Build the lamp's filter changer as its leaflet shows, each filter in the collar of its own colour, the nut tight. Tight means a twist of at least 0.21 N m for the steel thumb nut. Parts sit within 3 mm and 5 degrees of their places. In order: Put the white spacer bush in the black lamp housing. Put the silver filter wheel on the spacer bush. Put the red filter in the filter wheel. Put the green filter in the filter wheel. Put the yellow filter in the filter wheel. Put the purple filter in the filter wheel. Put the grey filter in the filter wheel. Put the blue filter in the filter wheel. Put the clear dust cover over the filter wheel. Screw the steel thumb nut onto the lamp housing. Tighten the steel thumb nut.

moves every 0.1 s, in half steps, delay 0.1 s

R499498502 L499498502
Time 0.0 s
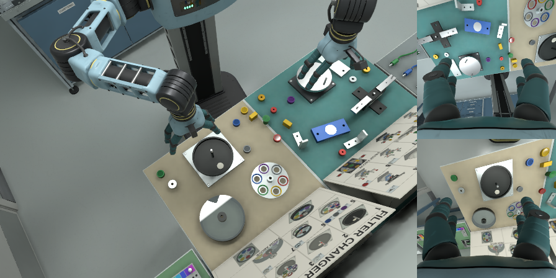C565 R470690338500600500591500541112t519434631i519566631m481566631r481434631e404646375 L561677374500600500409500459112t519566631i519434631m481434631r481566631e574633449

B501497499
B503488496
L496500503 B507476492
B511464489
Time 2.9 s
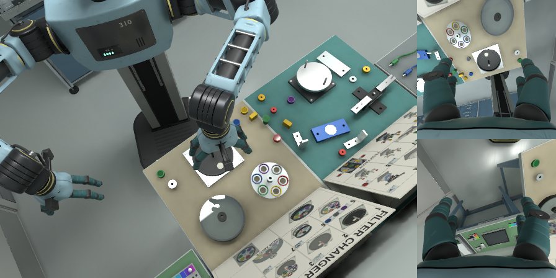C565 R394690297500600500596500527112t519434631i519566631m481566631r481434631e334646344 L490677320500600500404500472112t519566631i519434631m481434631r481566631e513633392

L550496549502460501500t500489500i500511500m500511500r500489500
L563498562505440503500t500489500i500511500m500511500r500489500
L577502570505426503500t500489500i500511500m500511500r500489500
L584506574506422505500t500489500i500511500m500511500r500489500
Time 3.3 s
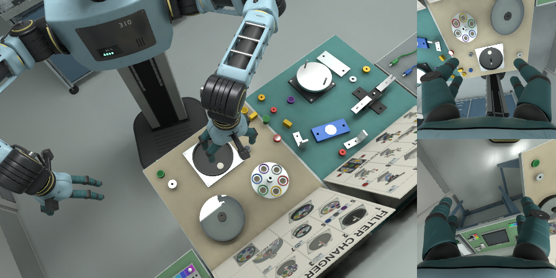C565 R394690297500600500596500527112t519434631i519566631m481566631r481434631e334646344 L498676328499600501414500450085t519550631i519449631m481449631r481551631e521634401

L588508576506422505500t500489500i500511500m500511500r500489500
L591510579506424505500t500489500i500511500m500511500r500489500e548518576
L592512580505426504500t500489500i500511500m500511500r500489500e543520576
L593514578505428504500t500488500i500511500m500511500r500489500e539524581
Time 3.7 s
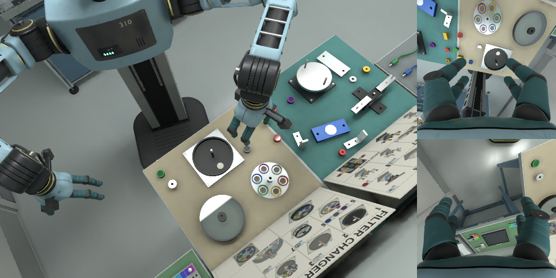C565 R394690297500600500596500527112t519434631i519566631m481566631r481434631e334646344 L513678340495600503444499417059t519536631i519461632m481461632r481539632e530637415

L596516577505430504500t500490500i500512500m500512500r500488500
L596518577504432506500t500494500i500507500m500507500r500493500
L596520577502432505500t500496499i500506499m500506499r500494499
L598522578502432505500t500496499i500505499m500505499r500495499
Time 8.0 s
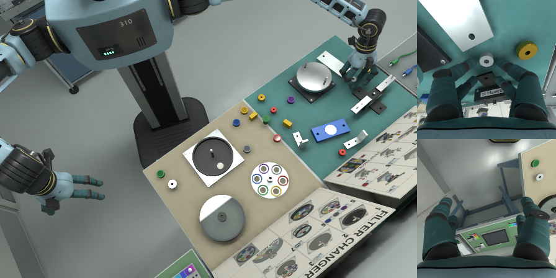C565 R395690297500600500596500527112t519434631i519566631m481566631r481434631e334646344 L607743408505597475598500522032t519524631i519476631m481476631r481524631e538668455

hold
Lt500495500i500505500m500505500r500494500
hold
Lt500495500e501492498
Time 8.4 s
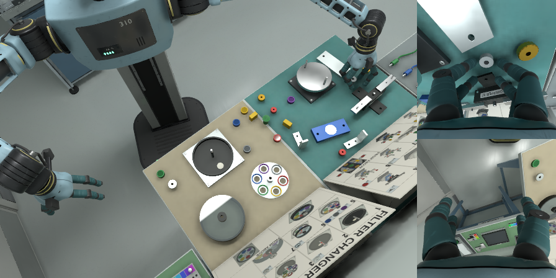C565 R395690297500600500596500527112t519434631i519566631m481566631r481434631e334646344 L607743408506597475598500522029t519522631i519478631m481478631r481522631e538668455

Lt500495500i500504500m500504500r500494500
Lt500495500i500504500m500504500
Lt500498500i500502500m500502500r500497499
Lt500495498i500508497m500507498r500492497
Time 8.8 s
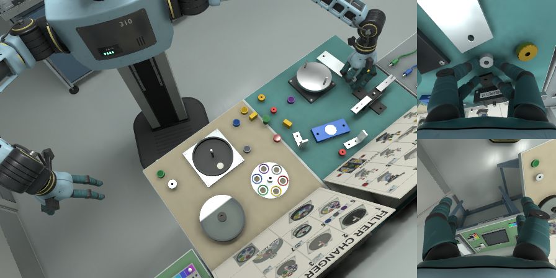C565 R395690297500600500596500527112t519434631i519566631m481566631r481434631e334646344 L607743408506597475597500522022t518518631i519481631m481482631r481516631e538667455

Lt500491496i500514494m500512495r500487494
Lt500490496i500516494m500514495r500486494
L496498500t500493498i500512497m500507498r500494498
Lt500496499i500507498m500498501r500503501
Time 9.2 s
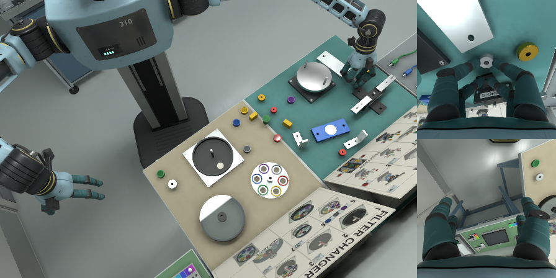C565 R395690297500600500596500527112t519434631i519566631m481566631r481434631e334646344 L607743408506597475598500522018t518517630i519483630m481492627r481505627e538667455

Lr500503502
hold
hold
L496476500
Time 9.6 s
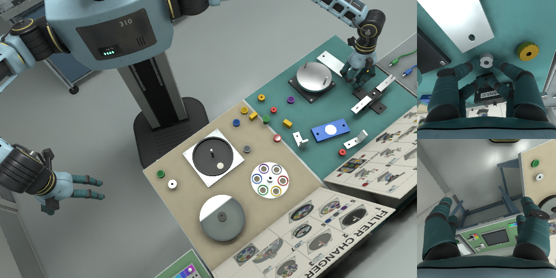C565 R395690297500600500596500527112t519434631i519566631m481566631r481434631e334646344 L606743408506597475598500522019t518517631i519482631m481490628r481508629e538667455

L492450498
L480418490
L466400483t500494498i500509497m500501500r500498499
L441394471t500493498i500511496m500503499r500496498
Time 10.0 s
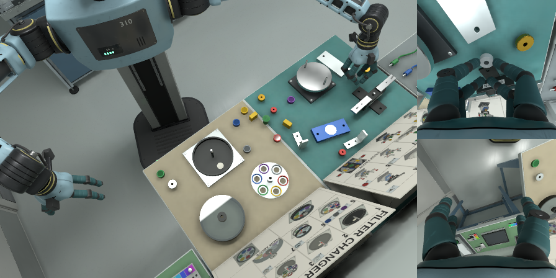C565 R395690297500600500596500527112t519434631i519566631m481566631r481434631e334646344 L604733406506597475598500522019t518517631i519482631m481490628r481508629e536668460

L422400460500498500500t500492498i500513496m500504499r500495498
L403416449t500491497i500514495m500505498r500495498
L392432443t500490496i500516494m500506497r500494497
L384450437i500516494m500506497
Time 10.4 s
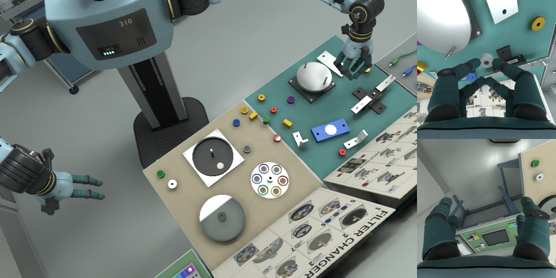C565 R395690297500600500596500527112t519434631i519566631m481566631r481434631e334646344 L590718399507597475597499523018t518517631i519483631m481492628r481505628e533669468

L378462435499500502500e496502509
L375472433e498502504
L373480432e503502495
L370488433501500503500e508500484
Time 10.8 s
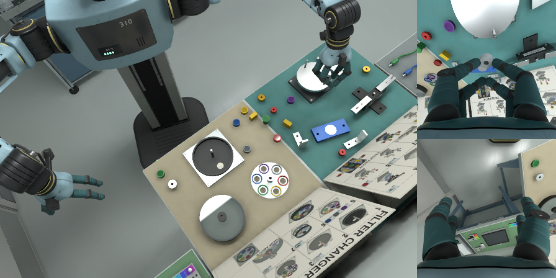C565 R395690297500600500596500527112t519434631i519566631m481566631r481434631e334646344 L572713389507597475597499524018t518516630i519483631m481493628r481505627e532669470

L370494433
L371498431499498502500
L373502432
L371506431
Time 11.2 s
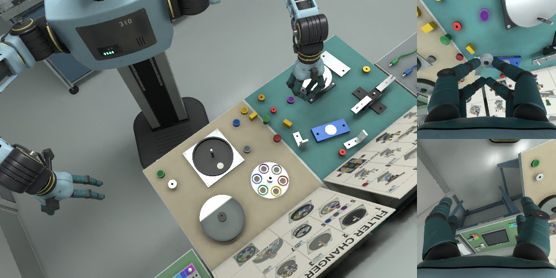C565 R395690297500600500596500527112t519434631i519566631m481566631r481434631e334646344 L552712378508597475597498525018t518516630i519483631m481493628r481505627e534669467

L370508433
L370512433
L372514434498500504500
L372518434
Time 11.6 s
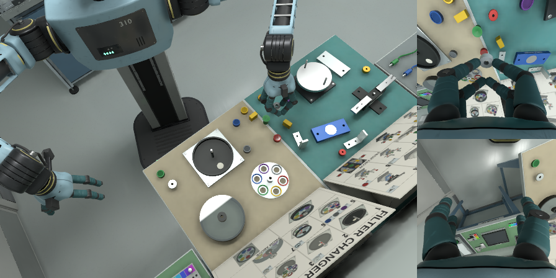C565 R395690297500600500596500527112t519434631i519566631m481566631r481434631e334646344 L528714365508597475597499525018t518516630i519483631m481493628r481505627e538664454

L373518432
L372522434501500503500
L372522434499498502500e498472370
L374526435e486474364
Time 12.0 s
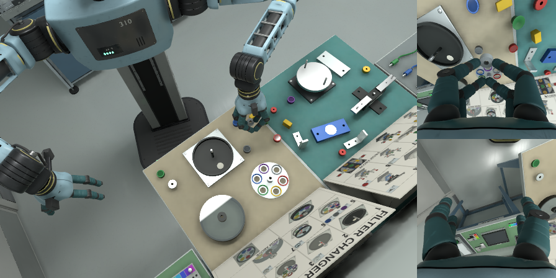C565 R394690297500600500596500527112t519434631i519566631m481566631r481434631e334646344 L507717354508597476597499526018t518516630i519483631m481493628r481505627e540660434

L376526436e473476363
L385528440499500502500
L396526448
L421524462499500502500
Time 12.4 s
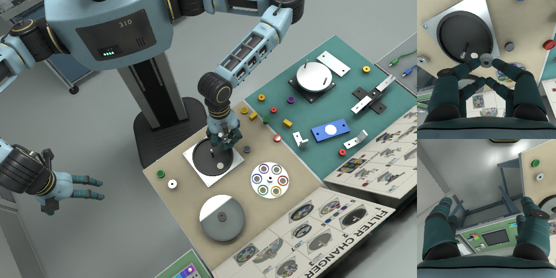C565 R394690297500600500596500527112t519434631i519566631m481566631r481434631e334646344 L488722343508597475596499527018t518516630i519483631m481493628r481505627e535656412

L443518475
L469512487
L485504495499500502500
Lt500494499i500512496m500501500r500499500
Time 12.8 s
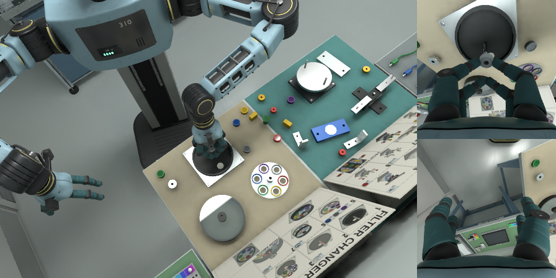C565 R394690297500600500596500527112t519434631i519566631m481566631r481434631e334646344 L481724339508597475596499527018t518516630i519483631m481493628r481505627e531657405

Lt500497499i500508497m500497501r500503501
hold
hold
Lt500495499i499507498
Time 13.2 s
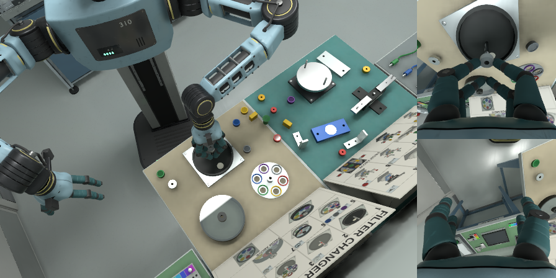C565 R394690297500600500596500527112t519434631i519566631m481566631r481434631e334646344 L481724339507597475596500527019t518518631i519483630m481490628r481508628e531657405

hold
L501500503
L503502504
hold
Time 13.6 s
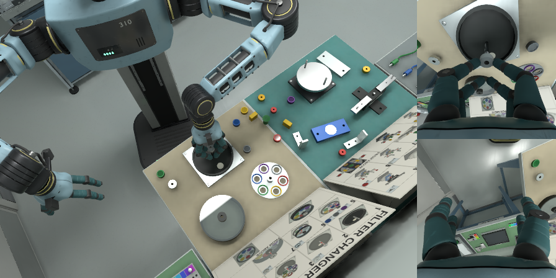C565 R394690297500600500596500527112t519434631i519566631m481566631r481434631e334646344 L481724339507597475596500527019t518517631i519483631m481490628r481508628e531657405

L501500503
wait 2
L497502501
L498506499
L498510499
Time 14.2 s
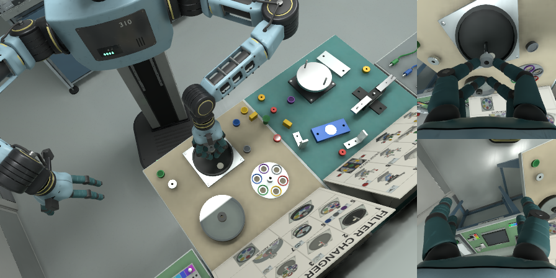C565 R394690297500600500596500527112t519434631i519566631m481566631r481434631e334646344 L481725339507597475596500527019t518517631i519483631m481490628r481508628e531657405

L500510500
L499510502
L499510502
hold
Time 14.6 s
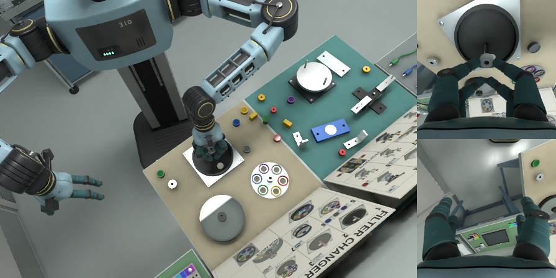C565 R394690297500600500596500527112t519434631i519566631m481566631r481434631e334646344 L481727339507597475596500527019t518517631i519483631m481490628r481508628e531658404

L499504502
hold
hold
hold
L499518502
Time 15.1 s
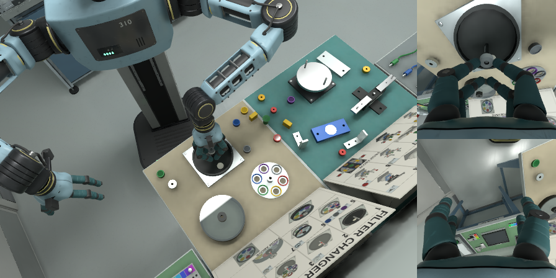C565 R394690297500600500596500527112t519434631i519566631m481566631r481434631e334646344 L481728339507597475596500527019t518517631i519483631m481490628r481508628e531658404

L499538502
L498552504
L501552503e495518491
L500548504i499508497e495514491
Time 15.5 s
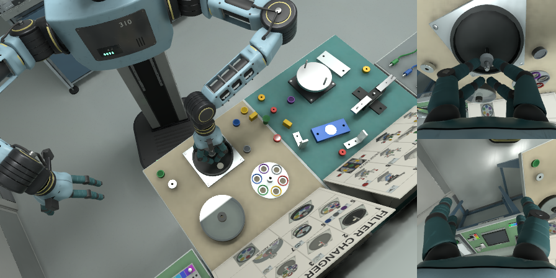C565 R394690297500600500596500527112t519434631i519566631m481566631r481434631e334646344 L481735339507597476596500527019t518517631i519483631m481490628r481508628e531661403

L501540503t500496499i499506498
L498528504t500499500i500502500
L499516502t500501500i500499500m500499500r500501500
L499508502t500503500i500497500m500497500r500503500
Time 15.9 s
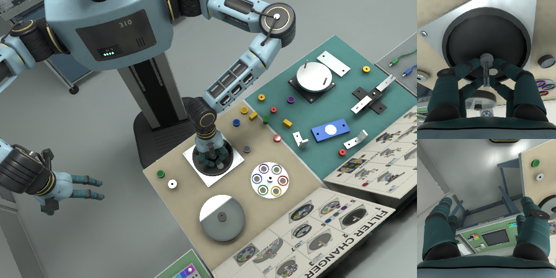C565 R394690297500600500596500527112t519434631i519566631m481566631r481434631e334646344 L481741339507597475596500527021t518518631i519482631m481490628r481508628e530663402

Lt500505500i500495500m500494501r500506501
Lt500507500i500493500m500490502r500512502
Lt500506500i500496500m500490502r500512502
Lt500505500m500492502r500510502
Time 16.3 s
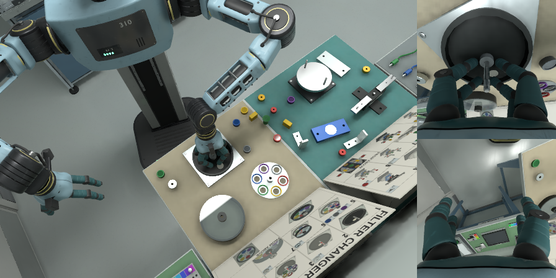C565 R394690297500600500596500527112t519434631i519566631m481566631r481434631e334646344 L481741339507597475596500527033t518524631i519476631m481482630r481517630e530663402

Lm500495501r500506501
L499488502t501500500i500502500m500499501r500502501
L499466502t501498499
L502436501500498500500t500497500
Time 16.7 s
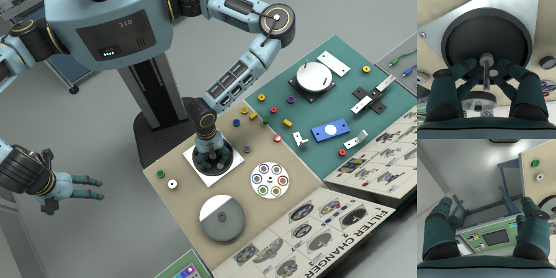C565 R394690297500600500596500527112t519434631i519566631m481566631r481434631e334646344 L481739339507597475596500527033t519526631i519477631m481478631r481522631e530663403

L502410501500494500500t500497500
L523410493504482502500m500499500
L557430479509464504500e501470507
L591462464514450507500
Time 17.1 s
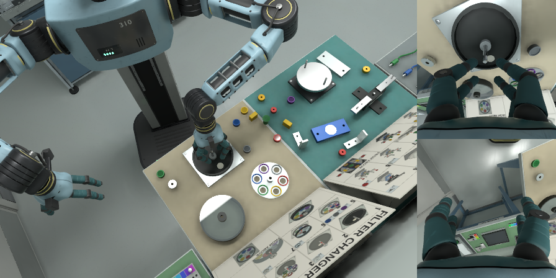C565 R394690298500600500596500527112t519434631i519566631m481566631r481434631e334646344 L484726338508597477593500536029t519523631i519478631m481478631r481522631e531658405

L613488455516444508500
L620506454516446508500
L619516455514448509500
L618524457511448510500
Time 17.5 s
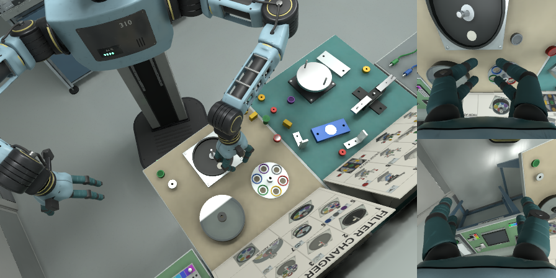C565 R394690297500600500596500527112t519434631i519566631m481566631r481434631e334646344 L503725330508599490578500563029t519523631i519478631m481477631r481522631e531658404

L618530457509448509500
L612534461507450508500
L600536464507452508500
L579532474505458509500
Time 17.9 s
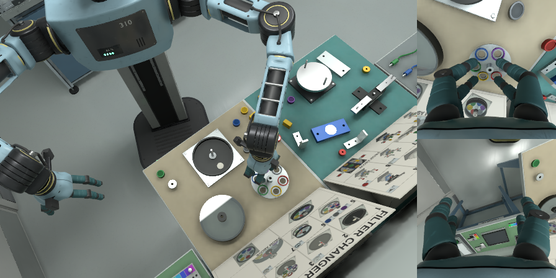C565 R394690297500600500596500527112t519434631i519566631m481566631r481434631e334646344 L522730323503600498556500583029t519523631i519478631m481477631r481522631e528662399

L555528482504464506500
L532520493501476503500
L514510498500486500500
hold
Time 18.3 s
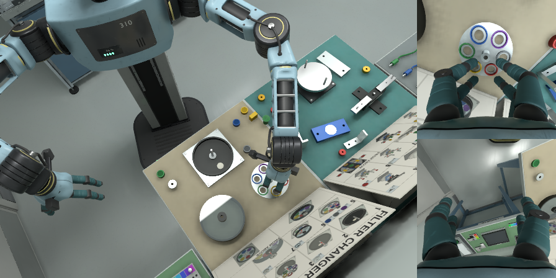C565 R394690297500600500596500527112t519434631i519566631m481566631r481434631e334646344 L530734320500600500541500591029t519523631i519478631m481477631r481522631e525665396

hold
L499500502500500500500
hold
hold
hold
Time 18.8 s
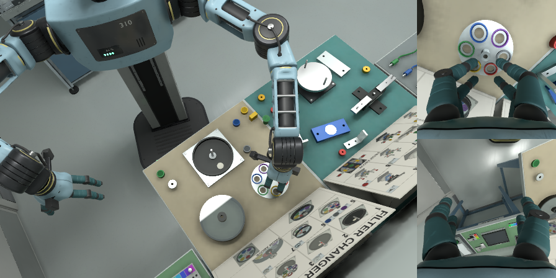C565 R394690297500600500596500527112t519434631i519566631m481566631r481434631e334646344 L530735320500600500541500591029t519523631i519478631m481477631r481522631e525665395

L496512503
L496524500
L496534500
L497530501t500494500i500506500m500506500r500495500
